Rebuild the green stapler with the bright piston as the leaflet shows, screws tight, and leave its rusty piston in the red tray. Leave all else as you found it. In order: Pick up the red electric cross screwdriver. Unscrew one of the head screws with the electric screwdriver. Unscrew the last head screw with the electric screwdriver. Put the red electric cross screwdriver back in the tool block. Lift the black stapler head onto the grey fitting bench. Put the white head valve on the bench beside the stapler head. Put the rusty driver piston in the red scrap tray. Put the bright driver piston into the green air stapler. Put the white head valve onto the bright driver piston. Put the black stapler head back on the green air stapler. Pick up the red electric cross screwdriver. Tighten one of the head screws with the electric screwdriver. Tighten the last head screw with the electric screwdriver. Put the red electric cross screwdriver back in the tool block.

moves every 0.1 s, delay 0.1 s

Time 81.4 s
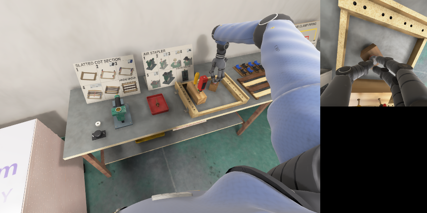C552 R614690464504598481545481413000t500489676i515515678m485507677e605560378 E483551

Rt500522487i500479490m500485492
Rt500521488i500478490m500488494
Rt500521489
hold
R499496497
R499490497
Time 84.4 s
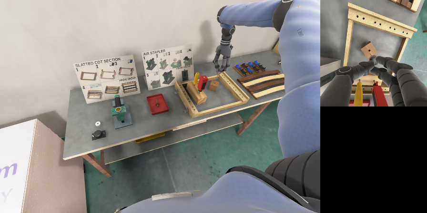C552 R614664463504598481545481413000t500491675i515515678m485501674e612544375 E483551

R495454496500501500500i500476489
R490447494500502500500
R486446491500504499500e494472499
R478449487499505499500e491467498
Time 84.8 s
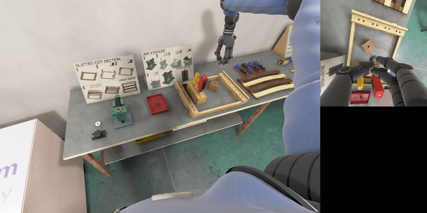C552 R611645463504598481544482412000t500491675i515515678m485501674e615533372 E483551

R469455483499506500500e491465497
R461467479499507500500e494474497
R455478476499508500500e496483498
R451489475499508500500e494486499
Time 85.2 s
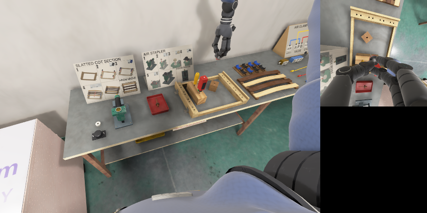C552 R597629456503598481535481408000t500491675i515515678m485501674e617518368 E483551

R450496475499508500500e493491501
R448499474499509500500e494497502
R448500474499509501500
R448499474499509501500
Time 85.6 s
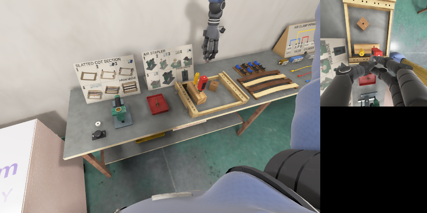C552 R576628446501598480523480405000t500491675i515515678m485501674e617511366 E483551

R449499474499509501500e493504505
R448499474499509501500e486494505
R448499475499509501500e485494505
R448499474499508500500e486501507
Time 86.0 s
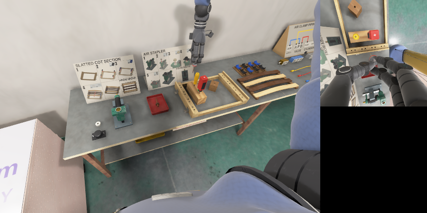C552 R554628436499598479511480403000t500491675i515515678m485501674e615510366 E483551

R448500474499508500500e487506508
R449500475499509501500e487507508
R449499475499509501500e486506508
R448499474499509501500
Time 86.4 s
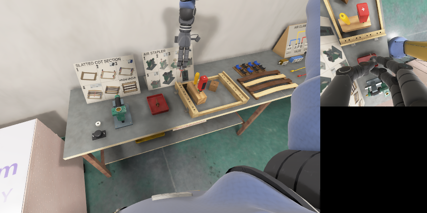C552 R533628426496598479498479402000t500491675i515515678m485501674e610509369 E483551

R448499474500509501500
R448500475500508500500i500475488
R449500475499508500500e478507510
R448501474499509501500e477507510
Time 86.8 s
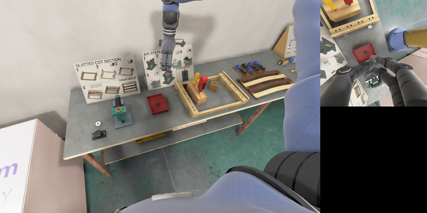C552 R511628416495598480486479403000t500491675i515514678m485501674e603512373 E483551

R448501474499509501500
R450502475500508501500
R450503475500508501500t500519491
R449503475499509500500e470509510
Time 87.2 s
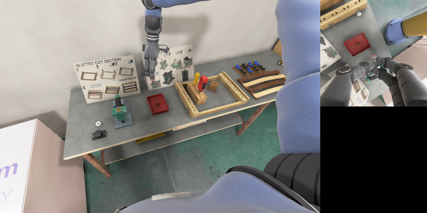C552 R490629406492598480474479406000t500491675i515514678m485501674e593514377 E483551

R450505475499509500500e468509509
R449506475500508501500e468512509
R449508474500507501500e467515509
R451511475500507500500e465514508
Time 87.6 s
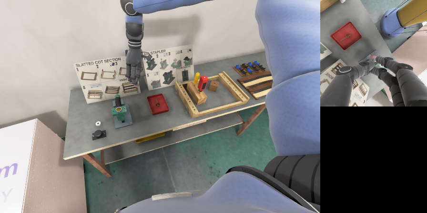C552 R468632396490598481463478410000t500491675i515514678m485501674e579518381 E483551

R452515475500506500500e463516507
R453520476500505501500e464521507
R457523479500503501500e465523506
R467528483500502501500e472524505
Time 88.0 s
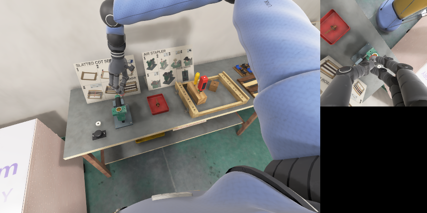C552 R449640387489598481455478413000t500491675i515514678m485501674e563524384 E483551

R478529488e480524504
R489524493500501501500e490519503
R496517497
R499510499
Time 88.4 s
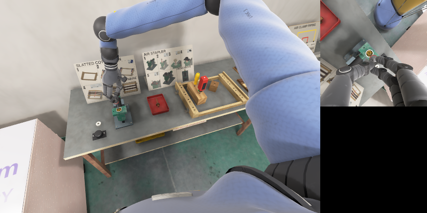C552 R441652383488597481454478414000t500491675i515514678m485501674e553532385 E483551

R499506498
hold
R499500499
hold
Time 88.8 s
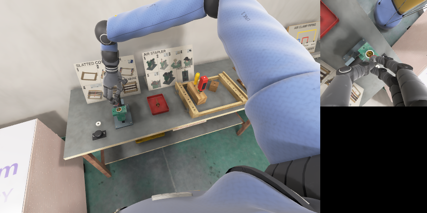C552 R440654383488597481454477414000t500491675i515514678m485501674e553535386 E483551

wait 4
Ri500474487m500489494
R500499499
hold
hold
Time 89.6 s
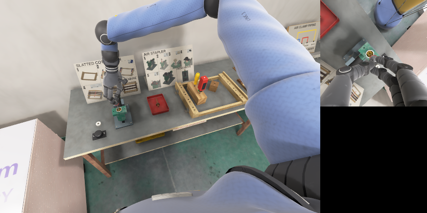C552 R440654383488597481454477414000t500491675i515514677m485501674e553535386 E483551

hold
R499499499
R500501499
R500502499
R500503499
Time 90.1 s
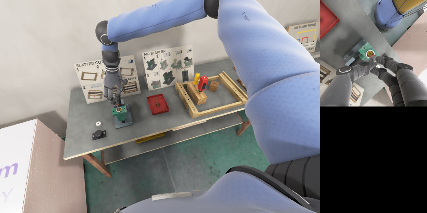C552 R441655384488597481454477414000t500491675i515514677m485501674e553535386 E483551

R499502499
R499502499
R499502499
hold
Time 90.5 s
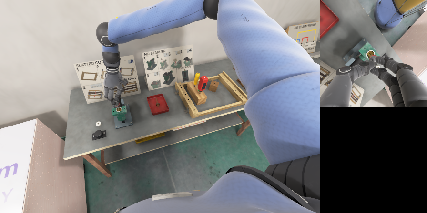C552 R441656384488597481454477414000t500491675i515514677m485501674e553536386 E483551

R500499498
hold
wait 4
R499498498
R499496499
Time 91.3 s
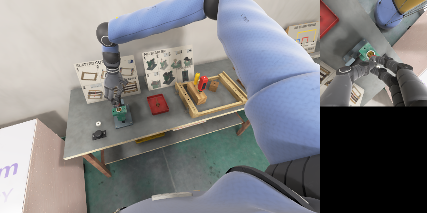C552 R441656384488597481454477414000t500491675i515514677m485501674e553536386 E483551

R499495499
R499495500
R499497500
R499500500
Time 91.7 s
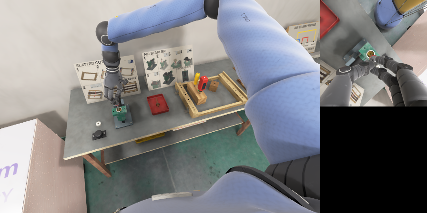C552 R441655384488597481454477414000t500491676i515514677m485501674e553536386 E483551

R499502499
R499502499
R499501499
R499501498
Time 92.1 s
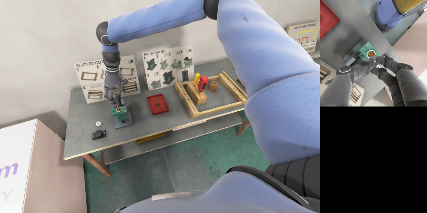C552 R441656384488597481454477414000t500491676i515514677m485501674e553536386 E483551

R499501498
R500501499
R500502499
R500504498
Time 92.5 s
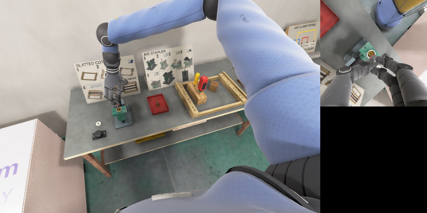C552 R441657384488597481454477414000t500491676i515514677m485501674e553537386 E483551

R499505498
R499505498
R499504498
R500504498
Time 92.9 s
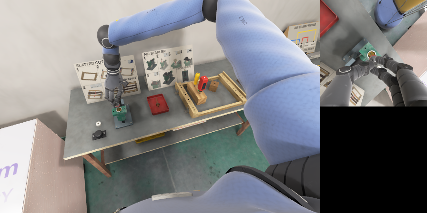C552 R440659384488597481454477414000t500491676i515514677m485501674e552538386 E483551

R500504498
R500505498
R499504499
R499504499
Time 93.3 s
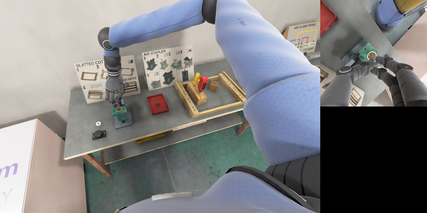C552 R441662384488597481454478414000t500491676i515514677m485501674e552540386 E483551

R499504499
R499504498
R499503498
R499504499
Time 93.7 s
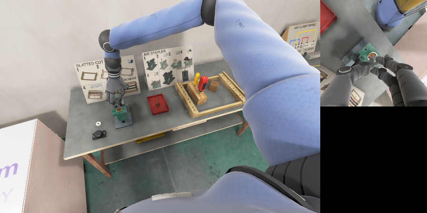C552 R441664384488597481454478414000t500491676i515514677m485501674e552541386 E483551

R500504499
R500504498
R499504498
R499504499
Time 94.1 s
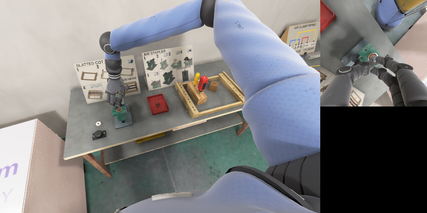C552 R441666384488597481454477414000t500491676i515514677m485501674e552543387 E483551

R499504499
R500504499
R500504499
R499504499
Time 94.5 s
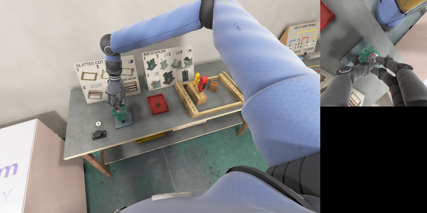C552 R441668384488597481454477414000t500491676i515514677m485501674e551545387 E483551

R499504498
R499504498
R500503499
R499499499
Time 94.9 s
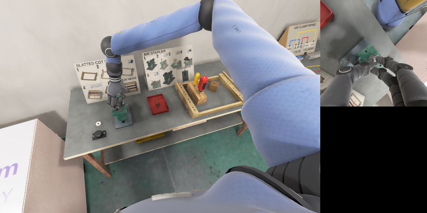C552 R441671384488597481454477414000t500491675i515514677m485501674e551546387 E483551

hold
hold
hold
hold
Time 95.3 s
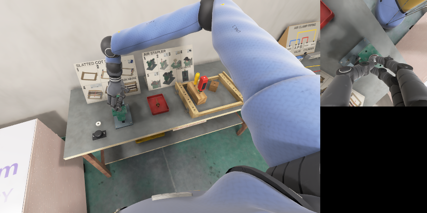C552 R440670384488597481454478414000t500491676i515514677m485501674e551546387 E483551

hold
R500498499t500515493i500478490m500491496
Rt500506498i500491497m500497499
Rt500499500i500501500m500501500
R499497498t500498500i500502500m500502500
R499490498t500497499i500502499m500503499
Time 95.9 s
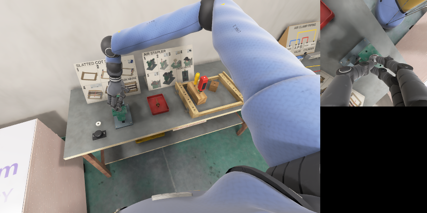C552 R441670384488597481454477414000t500490676i515515678m485502675e551546387 E483551

R498482499t500501499i500498499m500500499
R494475498500499500500t500497500i500502500m500503500
R487474497501497499500t500487501i500512501m500517503
R472481495502492499500t500479501i500519501m500525503
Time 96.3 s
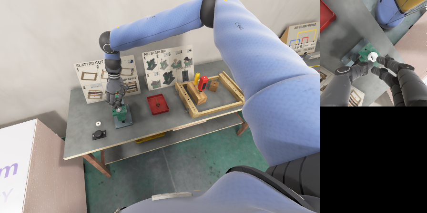C552 R440664384487597481454477414000t500488675i515516677m485504674e552542386 E483551

R459490495503488499500i500514500m500523502e452489494
R453496494504484499500i500505500m500514501e443490491
R454498494505482499500e442490488
R457501494506482499500m500503501e444492486
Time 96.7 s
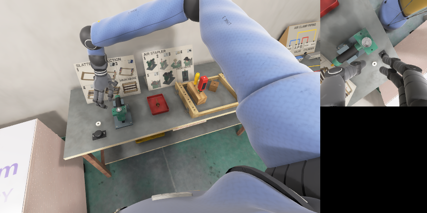C552 R425659383492598483469481407041t500468676i515533678m485529677e534537384 E483551

R459504494506482499500t500499500e445496484
R462514494505482499500e447503483
R467525495505482499500
R475534496506481500500
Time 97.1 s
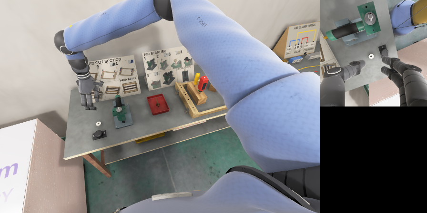C552 R408662381497599488495488401043t500467677i515532678m485532678e511534378 E483551

R482538497506482500500
R489544497505484500500
R493548497504486500500
R498546498503492500500e483527493
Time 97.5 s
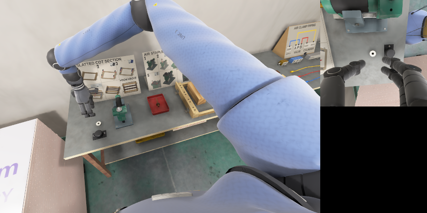C552 R400678381501600494521494402043t500466677i515532678m485532678e496542372 E483551

R500539499502497500500
R501527500
R501518498
R500510499
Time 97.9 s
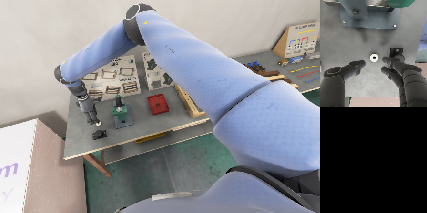C552 R399695380502600497529496404043t500466677i515532678m485532678e490552370 E483551

R500506499
R500503499
hold
hold
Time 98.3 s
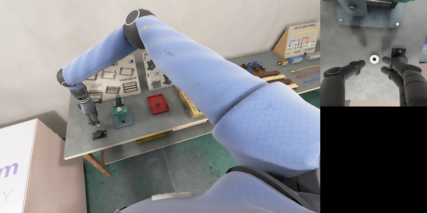C552 R399699380501600497529497404043t500466677i515532678m485532678e490554370 E483551

hold
hold
hold
R501499499
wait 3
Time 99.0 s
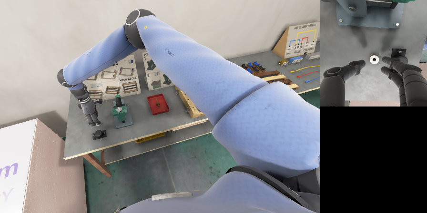C552 R399699381501600497529497404043t500466677i515532678m485532678e490554370 E483551

R500504498
R499511497e501518498
R499517497e502529499
R500519498
